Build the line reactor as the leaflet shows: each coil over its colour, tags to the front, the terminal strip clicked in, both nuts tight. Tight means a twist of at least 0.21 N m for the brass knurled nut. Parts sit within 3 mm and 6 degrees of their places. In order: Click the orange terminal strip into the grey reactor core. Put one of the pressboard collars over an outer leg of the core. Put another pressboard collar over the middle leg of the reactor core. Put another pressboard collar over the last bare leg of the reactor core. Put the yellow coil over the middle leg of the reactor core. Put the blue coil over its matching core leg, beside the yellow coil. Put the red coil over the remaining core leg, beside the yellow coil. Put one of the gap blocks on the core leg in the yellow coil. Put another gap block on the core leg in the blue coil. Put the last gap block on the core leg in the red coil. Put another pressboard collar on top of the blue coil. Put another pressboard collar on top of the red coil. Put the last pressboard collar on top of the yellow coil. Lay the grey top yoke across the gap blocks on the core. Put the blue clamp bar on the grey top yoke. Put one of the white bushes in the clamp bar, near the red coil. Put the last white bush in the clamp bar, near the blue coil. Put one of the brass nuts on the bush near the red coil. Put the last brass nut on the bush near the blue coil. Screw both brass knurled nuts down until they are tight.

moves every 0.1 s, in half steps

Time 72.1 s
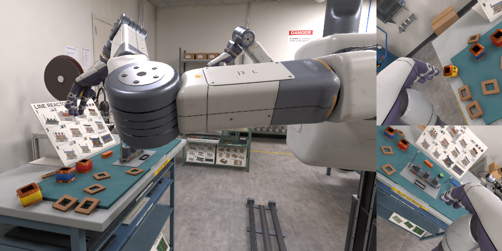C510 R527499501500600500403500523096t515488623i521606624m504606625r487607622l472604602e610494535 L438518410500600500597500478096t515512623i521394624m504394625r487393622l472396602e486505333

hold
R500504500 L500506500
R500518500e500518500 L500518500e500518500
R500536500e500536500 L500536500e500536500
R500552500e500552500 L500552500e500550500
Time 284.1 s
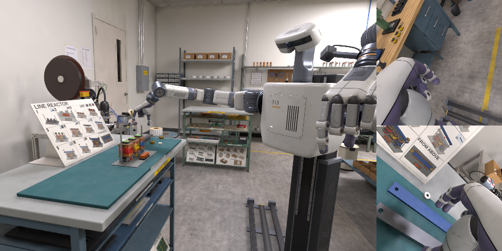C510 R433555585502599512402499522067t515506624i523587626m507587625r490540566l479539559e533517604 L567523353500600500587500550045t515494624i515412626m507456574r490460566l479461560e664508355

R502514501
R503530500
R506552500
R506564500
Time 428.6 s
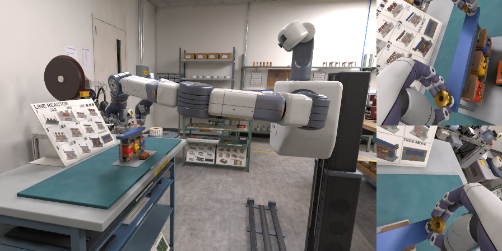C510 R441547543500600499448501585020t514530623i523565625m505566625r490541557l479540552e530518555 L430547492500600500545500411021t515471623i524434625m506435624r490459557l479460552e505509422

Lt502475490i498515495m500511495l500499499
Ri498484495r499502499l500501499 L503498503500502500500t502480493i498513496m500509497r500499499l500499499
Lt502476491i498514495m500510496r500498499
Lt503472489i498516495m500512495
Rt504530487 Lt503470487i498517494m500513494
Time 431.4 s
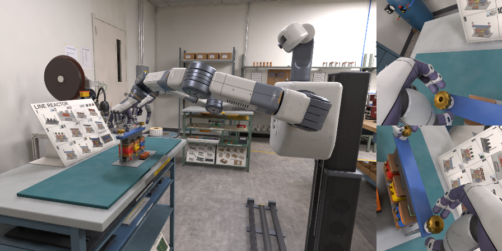C510 R441547544500600500418500442039t515520625i524573625m506574625r490540566l479540558e536523573 L430547493500600501586500551038t515480624i523426625m506426626r490459565l479460559e509496441

R501500498500472500500 L503500500498472499500r500501501
R501498498
hold
hold
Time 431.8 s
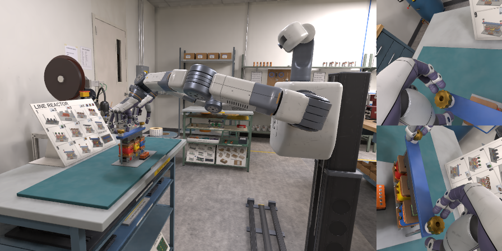C510 R442547544500600500423500436039t515520625i524573625m506574625r490540566l478540559e535522570 L430547492500600500582500557038t515480624i523426625m506426626r490460566l479460559e509497447

hold
hold
R499502502
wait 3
Rt500511500i500490500m500490500 Lt500489500i500510500m500511500
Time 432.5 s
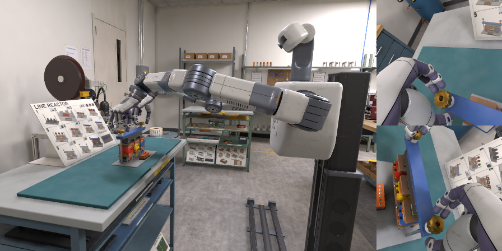C510 R441547544500600500423500436039t515520625i524573625m506574625r490540566l478540559e535522570 L430547493500600500582500557038t515480624i523426625m506426626r490460566l479460559e509497447

R500500497500502500500t500512500i500489500m500488500 L500500500500502500500t500488500i500511500m500512500
R500500497500506500500t500502500i500498500m500498500 L500500500500506500500t500495500i500505500m500501499
R501500498500516500500t501508497i499498498m500498498r500500499l501500499 L500500500500516500500t501492497i499503498m500503497r500500499
R502500501500548500500t503523492i498492497m500493496r500500497l501500498 L500500500500548500500t502477491i499509496m500510494r500500497l500500498
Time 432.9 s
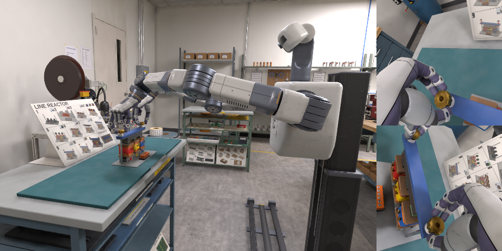C510 R441547544500600500420501440025t514527624i524567625m506567625r490540566l479540559e536523571 L430547492500600500584500554024t515472624i523432625m506433625r490460566l479460559e509497445

R500500500500582500500t505534486i498484495m500485494l501500497e521512537 L501500498501580498500t504466484i498517494m499517493l501500497e487482400
R500500497500604500500t505533485i498482494m499484493r500500497 L500498497501604498500r500500497
R500500497500610500500t505534485i497480494m499482493r500500497l500500498 L500498497503610500500t503467485i497518495m500518493r500500497l501499498
R497500497499610502500r500500497l500500498 L498498499502610501500r500500497l500500498e492524413
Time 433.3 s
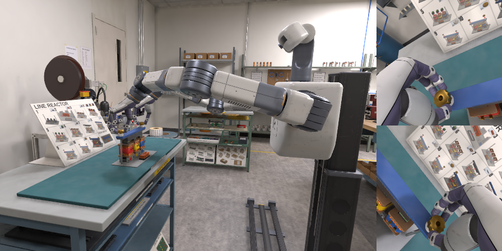C510 R442547544501600500400501495020t515531623i525566625m505566624r490540562l479540556e538524576 L430547492501600499600499497020t517469623i524433625m505434624r490460562l479460556e507496426

R497498497502608501500r500500497l500501498 L497498500502608501500i498518494m500517493r500500497l500500498
R498500499502602501500i497482494m500484493r500501497l500501498 L499500502500602500500
R498500499500600500500t504533485i497483494m500485493l500501498 L499500502501598498500t501468485r500499497l500499498
R497500500500592500500t504531487i497484495m500486494r500501498l500501498 L499500502501590498500
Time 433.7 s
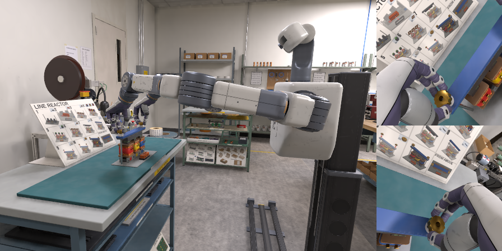C510 R441547543499600500420500559020t515530624i524565625m505565625r490541558l478541553e533521566 L430547492501600499576499435020t516469624i524434625m506435624r490460559l479460554e505504418

R499498502500578500500t504530487r500501498l500501498 L499500502502578501500t501468486i497516495m500516494l500499498
R500500500501558498500t504530488i498485495m501487494 L499500502502558501500t502468486m500515494r500499499l500499498
Rt504529489r500501499 L500500503500532500500
R502500501500512497500 Lt501469487i498515495m500514494r499499499
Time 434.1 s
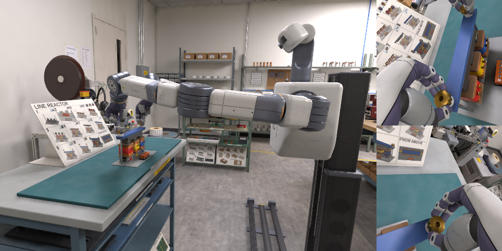C510 R441547543500600500450500586021t514530624i524565625m506565625r490542556l478542551e529518553 L430547492501600501543500410020t516470624i524434625m506435625r490459557l478458551e505510424

Rt504527489i498486495m500487495r499502499 Lt501470487r499499499
Li498514495
Rt503523492i498488496m500489496r500501500 Lt501475490i498512496m500512495r500499499
R500500500500498500500t501510498i499495499m500495499r500499500e502494507 L502500501499498502500t500489497i499505499m500505498r500499500
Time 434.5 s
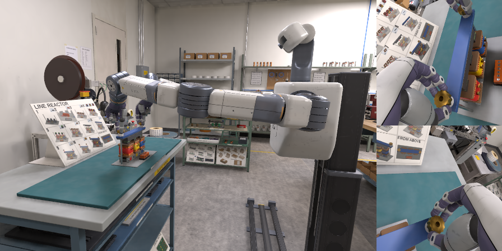C510 R441547543500600500450500587021t514530624i525565625m506566625r490543556l478542551e529518553 L430547492501600501543500410020t516470624i525435625m506435625r490458556l478458551e505510424

R499500502500494500500t500499500i500501500m500501500 L500500500499494502500t500501500i500499500m500499500r500501500
R500500500500480500500t500497500i500503500m500503500r500499500 L500500500499480502500t500502500i500497500m500497500
R500500500500462500500t500496500i500505500m500505500 L500500500498462499500t500504500i500495500m500496500e505482470
R502500501500438500500t500492500i499508500m500508500r500500503l500499503 L502500501498438499500t500508500i500491500m500492500r500501502l500501503
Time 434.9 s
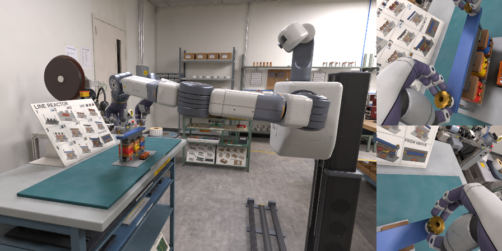C510 R441547543500600500440500580028t514526624i525569625m506569625r490542556l478542551e530518557 L430547492500600500553500415027t515474624i525431625m506432625r490459556l478458551e505508421

R500500503497420500500i499504500r500499503 L502500501500420500500t500508500i499494500m500495500r500501506
R503500503497408500500t500496500m500502500r500498507l501498506 L502500501500408500500t500504500i499499500r500500505l501502506e511448491
R503500503498404499500r500499505l501499503 L502498501500404500500r500500503
R502500501500400500500r500500504l500500503e529518555 L502498501500400500500r500500502l500500503
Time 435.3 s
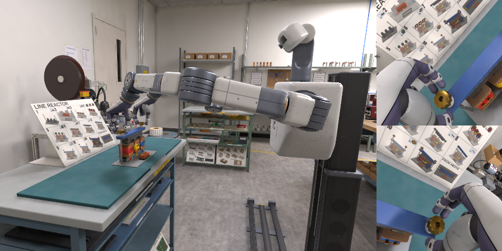C510 R441547543501600500406500535039t514520624i524573625m506574625r490540563l478540556e536523571 L430547492501600500590499457038t515480624i524427625m506427625r490459562l479461557e506499419

R499500502499398502500t501500500r500500502l500500502 L500500503500398500500r500500502l500500502
R499500502497396500500r500500502 L499500502500396500500r500500502l500500502
R500500503497398500500r500500502 L500500503500396500500r500500502
R499502502497406500500l501500501 L502500501499406502500r500500502e512504604
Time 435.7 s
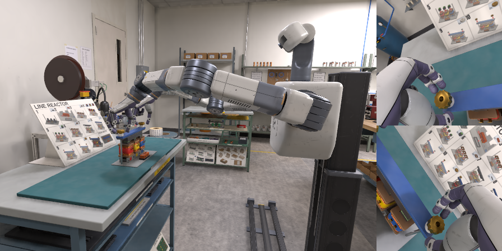C510 R442547544501600500405501469039t515520624i524573625m506574625r490540565l478540558e538524575 L430547492500600501597500523038t515480624i524427625m506427625r490460564l478461559e507495433

R499502502499424502500 L502502501498424499500
R500500500499450502500 L502500501498450499500
Rl500499501 L501500498498474499500
R501498498500492500500
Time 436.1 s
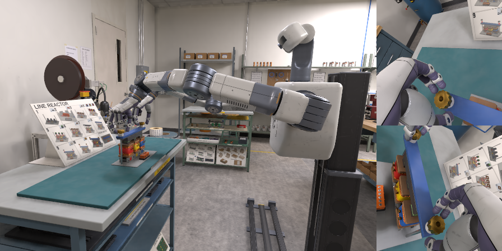C510 R441547544500600499423500437039t515520624i524573625m506574625r490540566l479539559e535522571 L430547493500600500582500557038t515480624i524427625m506427625r490460566l478460559e510497446

L501502498
hold
hold
hold
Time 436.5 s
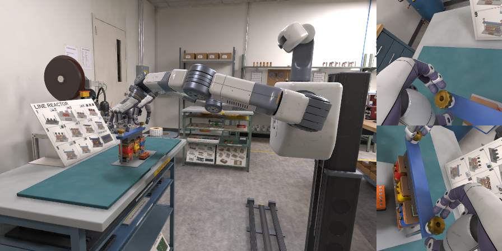C510 R441547544500600499423500436039t515520624i524573625m506574625r490540566l479539560e535522571 L430547492500600500582500558038t515480624i524427625m506427625r490460566l478460559e510497447

R499500502t500512500i500489500m500488500 L500500503t500489500i500510500m500511500
R499500502503502500500 L500500503500502500500
R499500502503506500500t500502500i500498500m500499500 L500500503500506500500t500493500i500507500m500506500
R500500500502516501500t501509497i499497498m500497497r500500499l500501499 L502500501501516498500t500496498i499501499m500501498r500500499
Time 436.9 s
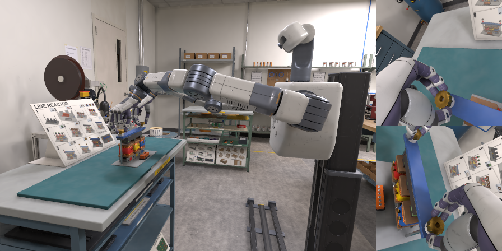C510 R441547544500600501422501438026t515526625i524567626m506567626r490540566l479539560e535522571 L430547492500600500583500556024t515473624i524434626m506434626r490460566l478460559e510497447

R502502501500548500500t502524491i498490496m500490494r500500497l501500497 L502500501501548498500t502481493i498507497m500507496r500500497l501500498
R500502500500582500500t504535484i497483494m499483492l501500497e519510536 L500500500500582500500t503469486i498515494m500514493e487478400
R500500500500606500500t504531487i498485495m499484494r500500497l501500497 L500498500502606501500t503469487i498516494m500516493r500500497l501500497
R498500499500612500500t503532486i497483494m499483493r500500497l501500497 L498498499503612500500t503468486i498518494m500518493r500500497
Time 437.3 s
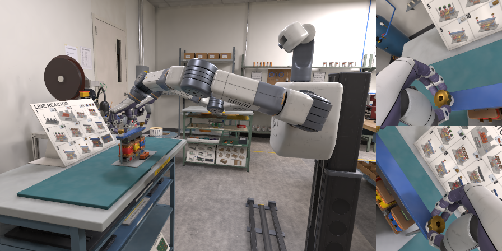C510 R442547544501600501401501486021t516530623i524566625m506567624r490540562l479539556e538524576 L430547492500600500600500505021t515469623i524434624m506433624r490460562l479460556e508494431

R497500500500612500500t503533486i497482494m500482493r500500497 L497498500501610498500l500500498e493522414
R497500500500606500500t504533485r500500497l500500498 L499498502500606500500m499518493r500500497l500500498
R497500503502602501500r500500497l500500498 L499500502502600501500t504467485l500499498
R499500502500600500500 L499500502502598501500
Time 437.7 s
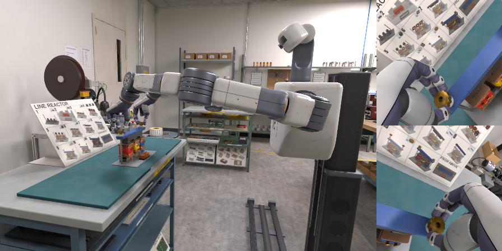C510 R441547543500600500415500553021t515530624i523565625m506566625r490540559l479539553e535521569 L430547492501600500581499441020t514470623i524435624m505435624r490460559l479460554e506501418

R499500502500592500500r500501498l500501498 L499500502502590501500t505466485r500499498l500499498
R500500503500578500500 L499500502500578500500
R500498503500556500500t503530487i498485495m499485493 L499500502500558500500
R500498503501530498500t502525491i499488497m499487495r499501499l500501499 L500500503500532500500t504467485i497516495m500515494r500499499l500499498
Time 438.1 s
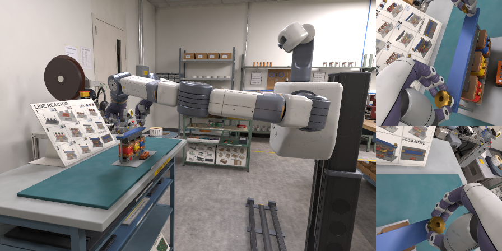C510 R441547543500600499448501586021t515530624i523565625m506566625r490541557l479540552e530518555 L430547492501600500545500411020t516471624i524435624m505436624r490459557l478459552e505509423

Rt501523492i499489497m500489496
Rt501524491m500488495r500501499l500501499
Rt502527489i498487495m500486494r500502499 Lt503468487i497515495m500514494r499499499
R502500501t502525491i498488496m500488495r500501499 Lt502473490i498513496m500512495
R502500501500498500500t500511497i499495499m500495498 Lt501488496i499506498m500505498r500499500
R500500503500494500500t500499500i500501500m500501500r500499501e504496514 L500500503497494500500t500501500i500499500m500499500r501501501
